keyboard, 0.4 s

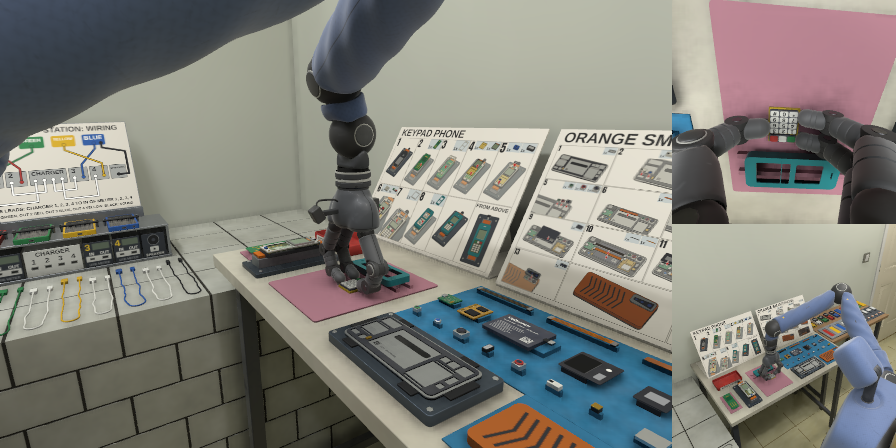R 24 296 715, -1 100 1, -51 -1 86, 30, tips 0 -28 159, 15 25 160, -15 25 160. Base. Camera 303, -1 25 97, 100 3 0

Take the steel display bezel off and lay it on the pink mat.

> z11 thumb 0 -5 0 index 0 6 0 middle 0 4 0
